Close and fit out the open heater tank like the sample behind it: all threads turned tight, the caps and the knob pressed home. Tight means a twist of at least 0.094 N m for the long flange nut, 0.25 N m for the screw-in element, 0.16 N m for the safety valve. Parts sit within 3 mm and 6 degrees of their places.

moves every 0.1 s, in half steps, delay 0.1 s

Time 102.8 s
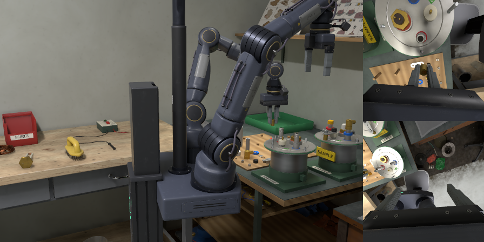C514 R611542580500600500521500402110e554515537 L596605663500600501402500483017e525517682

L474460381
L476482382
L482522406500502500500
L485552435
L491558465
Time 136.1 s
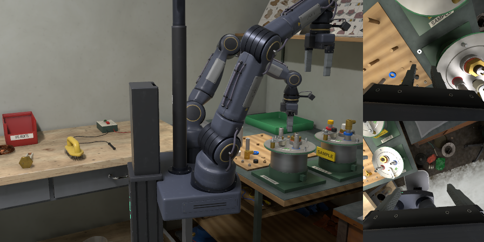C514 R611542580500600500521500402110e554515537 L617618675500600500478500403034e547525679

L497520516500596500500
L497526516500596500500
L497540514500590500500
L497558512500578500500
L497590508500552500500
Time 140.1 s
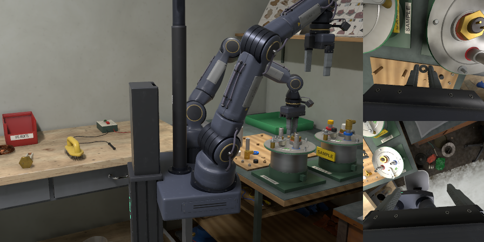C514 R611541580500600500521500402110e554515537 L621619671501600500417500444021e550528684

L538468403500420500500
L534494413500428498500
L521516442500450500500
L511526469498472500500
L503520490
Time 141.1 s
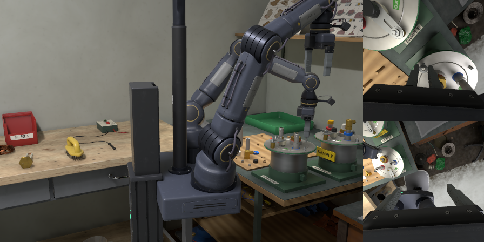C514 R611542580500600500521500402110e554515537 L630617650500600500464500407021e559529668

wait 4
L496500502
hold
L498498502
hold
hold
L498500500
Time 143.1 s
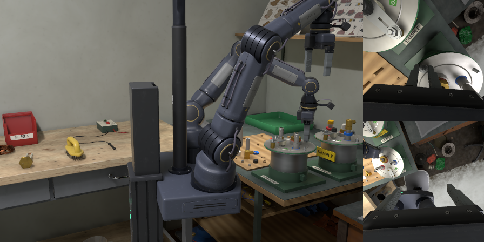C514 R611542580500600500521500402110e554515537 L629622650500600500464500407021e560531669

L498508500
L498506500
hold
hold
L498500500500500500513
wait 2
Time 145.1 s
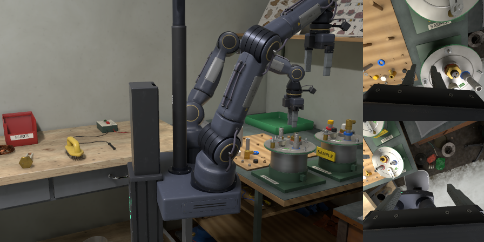C514 R611541580500600500521500402110e554515537 L616610669500600500522500403034e543521674

L423496604500404500500
L423502602500406502500
L423506602500406502500
L421510604500404500500
L423514602500406500500
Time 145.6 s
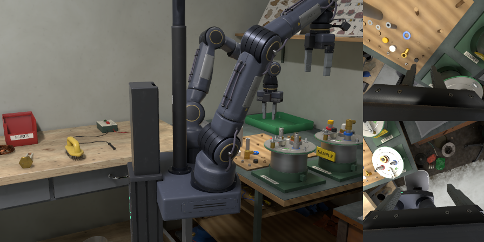C514 R611542580500600500521500402110e554515537 L596609697500600499589500455034e527516679

L423518602500406500500
L423524602502406502500
L423530602502406502500
L423538600500406500500
L428542596500410500500
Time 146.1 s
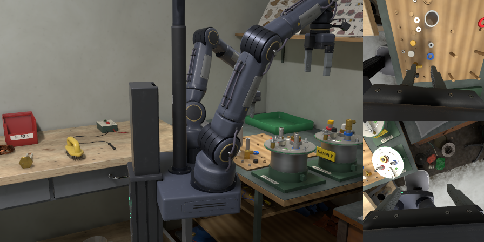C514 R611542580500600500521500402110e554515537 L576615724500600499592500540034e523517682

L430554594502414500500
L437568585502422500500
L450590564502442500500
L469606537500464500500
L485612515500484500500
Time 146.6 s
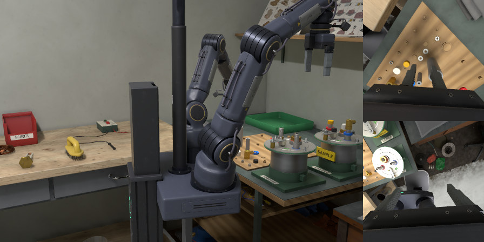C514 R611541580500600500521500402110e554515537 L559632747500600499543500590034e533524692

L496602504502496500500
L498578498
L500548496
L500522496
L500506498
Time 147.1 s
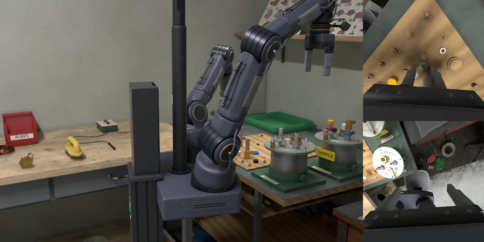C514 R611541580500600500521500402110e554515537 L557656749500600500535501593034e543536701

L498498498
hold
hold
L498498498
hold
L498498496
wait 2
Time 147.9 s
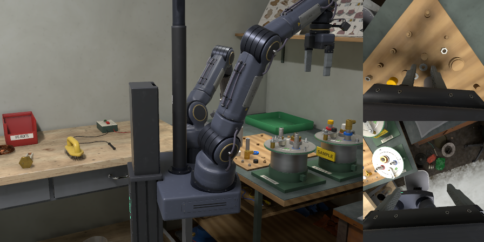C514 R611541580500600500521500402110e554515537 L557656749500600500536500593034e543537702

hold
L498508500
L498518500
L498520498
L498512498
L498504498
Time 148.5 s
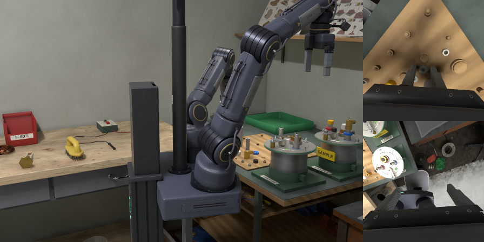C514 R611542580500600500521500402110e554515537 L557660749500600500536500593034e544539703

hold
hold
L500500498500500500466
hold
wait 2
L498500498
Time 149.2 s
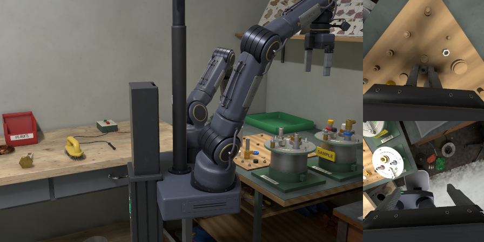C514 R611541580500600500521500402110e554515537 L557660749500600500536500593021e544539703

hold
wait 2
L498480498
L498454496e479472484
L503420488500502500500
L508398475500506500500
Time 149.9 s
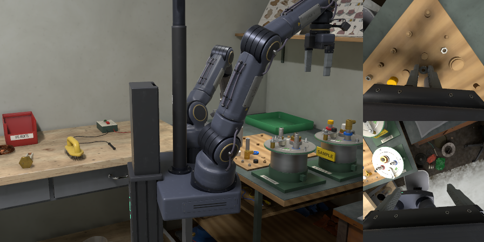C514 R611542580500600500521500402110e554515537 L557654748500600500536500593021e542536702

L522392452500510500500
L532396430500516500500
L539408415500520500500
L542420407500522500500
L545428401498522500500
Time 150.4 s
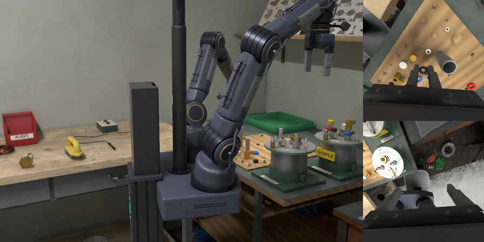C514 R611541580500600500521500402110e554515537 L565628733500600500548499588021e530520686

L547434398498522500500
L547440396500524500500
L549444396500524500500
L549450394498524502500
L551454392498526502500
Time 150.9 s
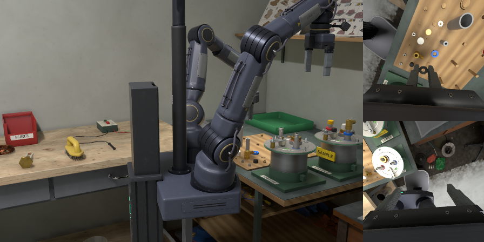C514 R611541580500600500521500402110e555515537 L578612706500600500565499576021e517514677

L554454386500528500500
L552460388500526498500
L552464388498526500500
L552466386498526500500
L552472388500526500500
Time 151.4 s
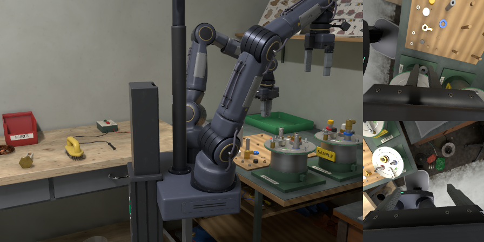C514 R611541580500600500521500402110e554515537 L591602679500600500580500559021e519512672

L552476384500526500500
L554482384498526500500
L554488384498528498500
L554498386500528498500
L552508386500526500500
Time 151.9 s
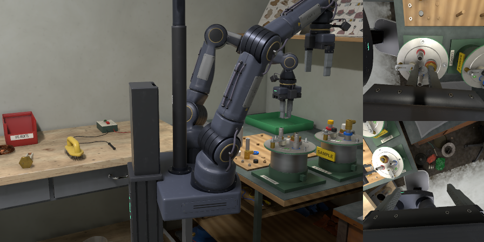C514 R611542580500600500521500402110e554515537 L607597646500600500593500536021e532513662

L552526390498526500500
L547546402498524498500
L532570430498516498500
L515582461500508498500
L505570488
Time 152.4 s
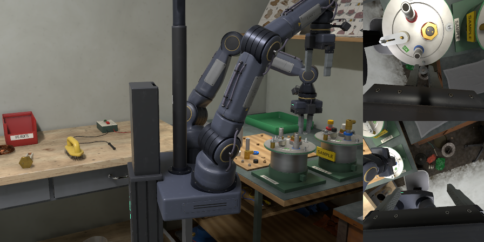C514 R612542580500600500521500402110e554515537 L619608622500600500598500517021e549520647

L500548498
L498522502498500500500
hold
hold
L498498502
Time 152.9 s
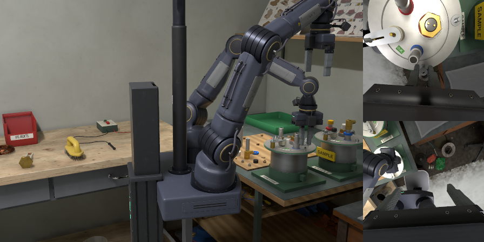C514 R611542580500600500521500402110e554515537 L619617621500600500599500516020e553523645

hold
hold
L498500504
hold
hold
L498498502
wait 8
L496500502
L496504504
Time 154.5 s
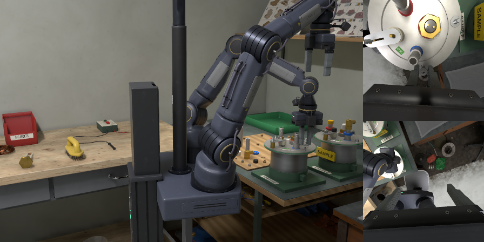C514 R611542580500600500521500402110e554515537 L619617621500600500599500516020e553523645

L496506506
L498508504
L498510502
L498510500
L498510500
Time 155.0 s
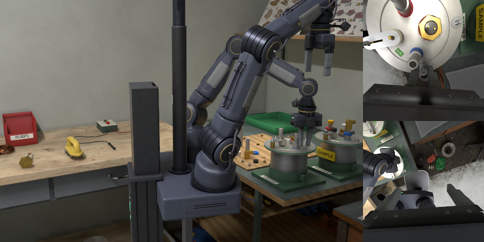C514 R611542580500600500521500402110e554515537 L619619622500600500599500516020e554523645

L498510500
L496510502
L496508502
L498508500
L498506500
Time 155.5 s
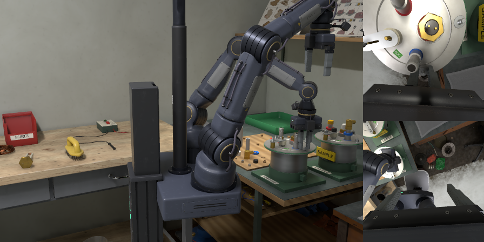C514 R611542580500600500521500402110e554515537 L619622622500600500599500516020e555524645

L498504500
hold
hold
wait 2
L498498500500500498514
hold
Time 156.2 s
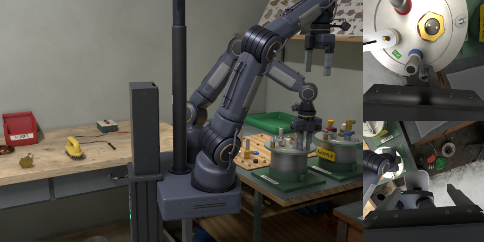C514 R611542580500600500521500402110e554515537 L619623622500600500599500516020e555524645

L498498502500500500500
hold
hold
L498500500
hold
hold
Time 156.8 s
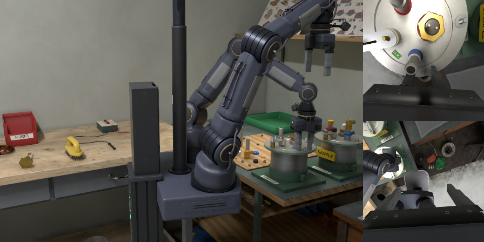C514 R611542580500600500521500402110e554515537 L619623622500600500599500516034e555524645

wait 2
L498478500
L496454500
L496420504500502500500
L493400509500508500500
L483398535500530500500
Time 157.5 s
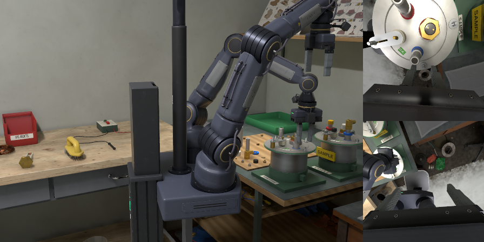C514 R611542580500600500521500402110e554515537 L619611622500600500599500515034e552522646

L469418562500554500500
L458446587500574500500
L451470600500586500500
L449492604500590502500
L449504604500592502500
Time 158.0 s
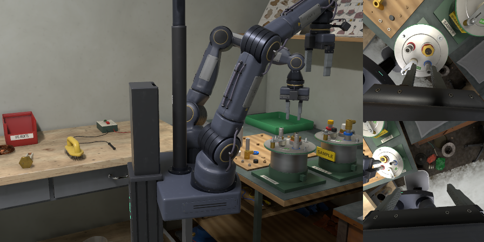C514 R611542580500600500521500402110e554515537 L610596642500600499591499458034e538516661

L449512606500594502500
L449518604500592502500
L449524604500594502500
L449528604500594502500
L449532604500594500500
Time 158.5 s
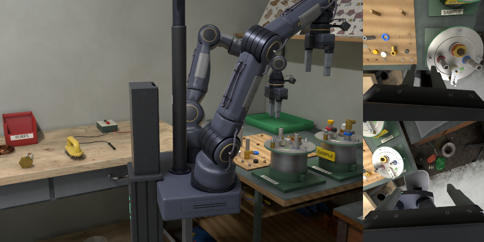C514 R611542580500600500521500402110e554515537 L597601670498600499529500404034e525515675

L449536604502592500500
L449542604502594500500
L451546602502592502500
L449550604502592502500
L451552602502590500500
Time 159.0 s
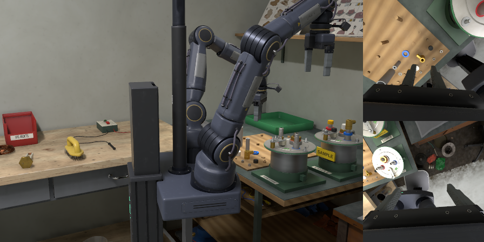C514 R611542580500600500521500402110e554515537 L584612697498600501448500414034e518516682

L449560602502592500500
L452562598502590500500
L456568597502586500500
L458574593502584500500
L458582587502580500500
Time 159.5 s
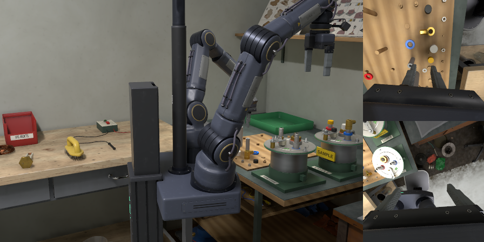C514 R611541580500600500521500402110e554515537 L573627721499600503405500470034e520519689

L463588577502572498500
L471590560502556498500
L478584542502540500500
L488566521502522500500
L495542508502508498500
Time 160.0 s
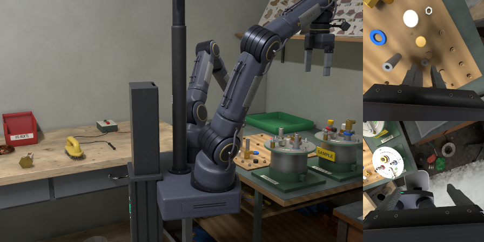C514 R611541580500600500521500402110e554515537 L564652741501600503404500529034e526531705

L498520500
hold
L498498498500500500500
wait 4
L500498496
L500496496
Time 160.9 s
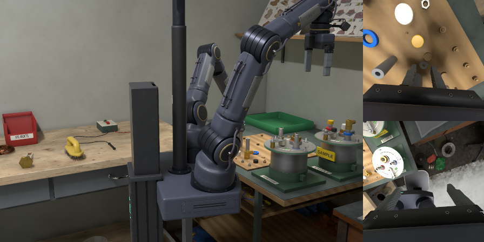C514 R611541580500600500521500402110e554515537 L563656741501600504405500531034e527535708

hold
L498498498
hold
hold
L498508500
L498518500
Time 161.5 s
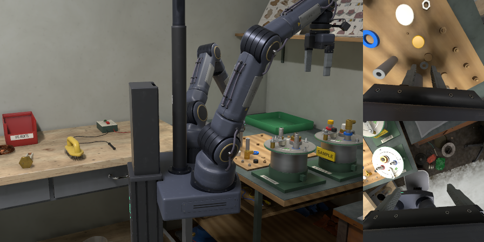C514 R611541580500600500521500402110e554515537 L564656741502600504405500531034e528535707

L498520500
L498514500
hold
L498500498
hold
hold
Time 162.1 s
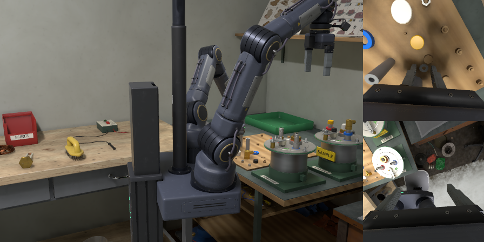C514 R611541580500600500521500402110e554515537 L563660741501600504405500531034e529537709

L498500498500500500466
hold
hold
hold
hold
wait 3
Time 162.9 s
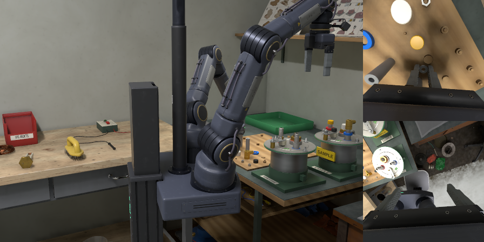C514 R611541580500600500521500402110e554515537 L563660741501600504405500531020e529537709

L498480498
L501456492
L510428475
L522410454500496500500
L530408430500494500500
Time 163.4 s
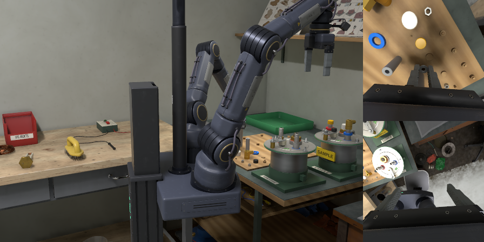C514 R611541580500600500521500402110e554515537 L564652739502600504405500531020e526532705

L535414415500492500500
L538424403500492500500
L539430401500490500500
L537436395500490500500
L535440393498490500500
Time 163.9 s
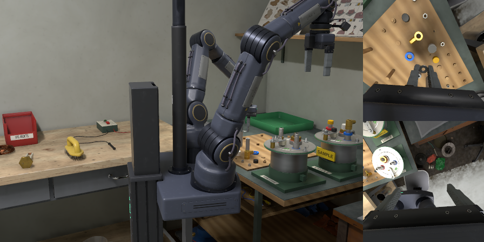C514 R611542580500600500521500402110e554515537 L575629715501600505403500523020e519520690

L534442388498490500500
L530446388498490500500
L528450384500490500500
L526454382500490500500
L522458383498490500500
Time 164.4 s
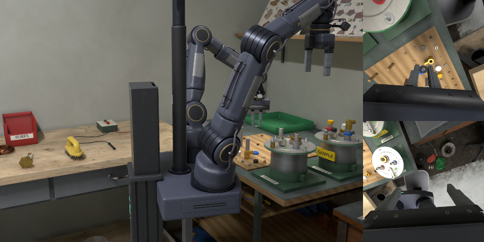C514 R611541580500600500521500402110e554515537 L583615685501600505401500514020e515516683

L520460379498490500500
L516464379498490500500
L515468375500490500500
L511476374500488500500
L506486378498488500500
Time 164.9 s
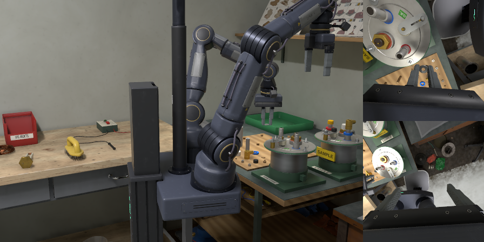C514 R611542580500600500521500402110e554515537 L588606657501600505400500506020e521515679

L504500386498490500500
L500514402498492500500
L499524438
L499528468
L499520492500498500500
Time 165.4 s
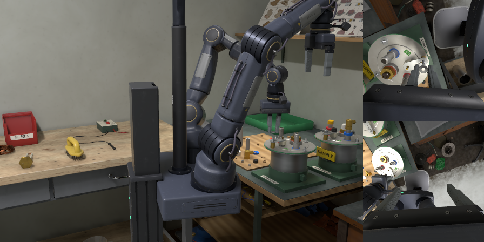C514 R611542580500600500521500402110e554515537 L589608630500600505400500498020e533516672

hold
L498500502500500500500
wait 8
L496500502
hold
hold
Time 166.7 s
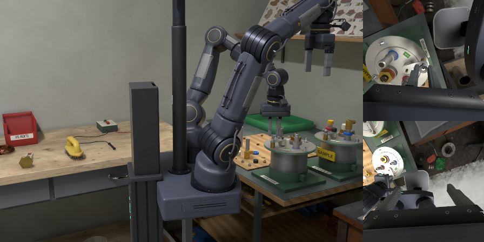C514 R611542580500600500521500402110e554515537 L589610629500600505400500498020e535516671

hold
L498500500
L498504502
L498508502
L498510502
L498510502
L498510500
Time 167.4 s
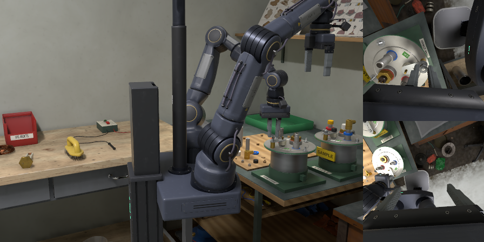C514 R611542580500600500521500402110e554515537 L589612630500600505400500498020e535516671

L498510500
L500508500
L500508500
L498508500
L498508502
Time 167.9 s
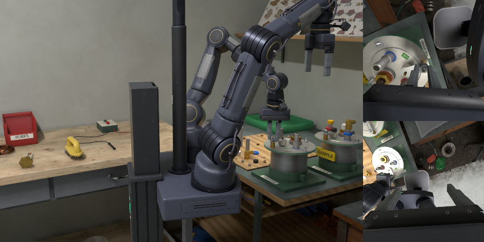C514 R611542580500600500521500402110e554515537 L589614630500600505400500498020e537517670

L498508502
hold
hold
hold
L498500500500500500512
hold
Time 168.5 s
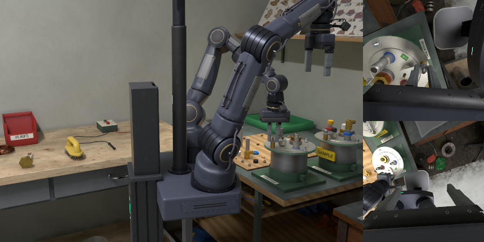C514 R611542580500600500521500402110e554515537 L589616630500600504400500498020e538517670

hold
hold
hold
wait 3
L496482504500496500500
L493466511498486500500
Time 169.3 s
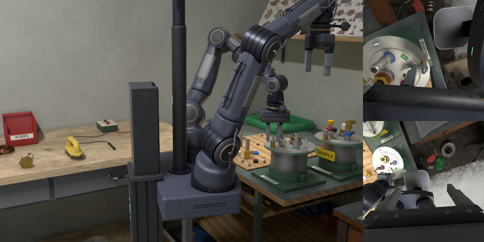C514 R611542580500600500521500402110e554515537 L589616630500600504400500498032e538517670

L485462533498462498500
L479472554498438500500
L474490566498422500500
L474508570498416500500
L474524574500412500500
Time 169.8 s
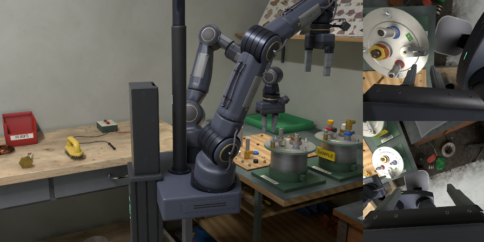C514 R611541580500600500521500402110e554515537 L586610640499600502409500459032e527515674

L474534572500414500500
L474546574500412498500
L474554572500412498500
L474566572500412498500
L476576570500416498500
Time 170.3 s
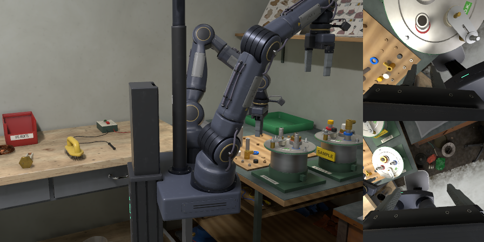C514 R611542580500600500521500402110e554515537 L579620659498600500467500406032e520514677

L477590562500426498500
L479600552500438498500
L487598533502460498500
L492590517502478498500
L497564506
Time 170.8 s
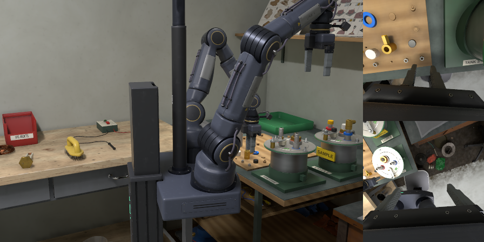C514 R611541580500600500521500402110e554515537 L574644674500600500527500404032e534519679

L498542500
L498520498500500500500
hold
L498498500
hold
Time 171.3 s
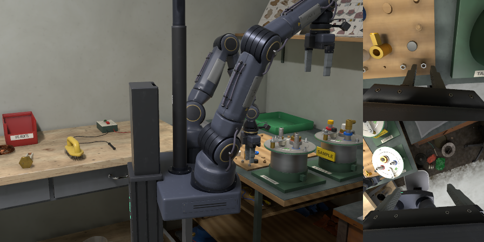C514 R611541580500600500521500402110e554515537 L574654675500600500531500405032e544523679

L498498500500498500500
L500500500500490500500
L500502500500480500500
L500512498500478500500
L498522498500478500500
L498524500
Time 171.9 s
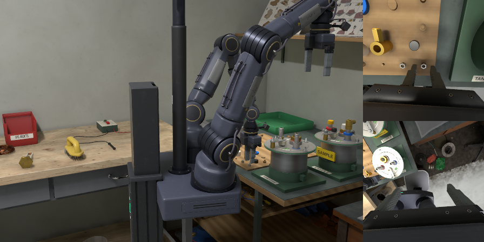C514 R611541580500600500521500402110e554515537 L574655675500600500541500409032e546524678

L498520500
L498510500
hold
L498500500
hold
L498500500500498500469
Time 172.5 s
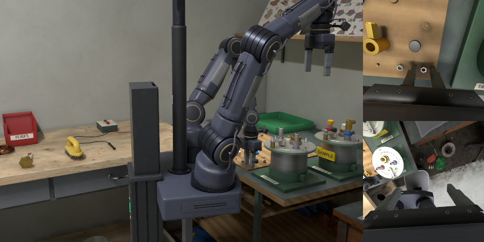C514 R611542580500600500521500402110e554515537 L574660675500600500546500411032e551526677

hold
L498498500500500498500
hold
hold
hold
